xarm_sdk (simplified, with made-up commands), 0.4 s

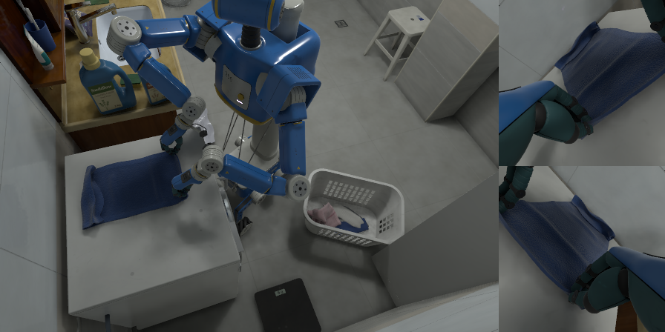R 450 -8 882, 4 -2 -100, 94 -33 4, 0, tips 17 40 124, 21 54 125, 5 51 124. L 528 162 880, 4 -2 -100, -91 42 -4, 0, tips 16 -45 124, 22 -56 124, 5 -53 125. Base. Camera 738 655 1909, -38 -34 -86, -72 70 4
right.set_servo_cartesian([449.9, -8.0, 881.5, 177.8, 0.2, 71.0])
right.set_gripper_position(0)
right.move_thumb(17.1, 39.9, 124.3)
right.move_index(20.9, 54.3, 125.4)
right.move_middle(4.8, 50.9, 123.5)
left.set_servo_cartesian([527.5, 161.6, 880.4, -177.6, 0.0, -114.9])
left.set_gripper_position(0)
left.move_thumb(16.5, -45.0, 123.6)
left.move_index(21.6, -55.9, 124.1)
left.move_middle(4.5, -53.0, 124.5)
base.move(0.0, 0.0, 0.0)

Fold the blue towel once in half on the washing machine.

right.set_servo_cartesian([442.6, -4.2, 912.1, 174.1, 0.1, 71.0])
right.move_thumb(19.0, 69.4, 109.7)
right.move_index(19.8, 33.4, 115.3)
right.move_middle(4.9, 44.2, 120.3)
left.set_servo_cartesian([519.9, 165.8, 911.3, -174.0, 0.0, -114.9])
left.set_gripper_position(3)
left.move_thumb(19.3, -72.7, 109.2)
left.move_index(20.1, -40.0, 116.9)
left.move_middle(4.9, -43.2, 119.5)
base.move(0.2, 0.0, 0.0)
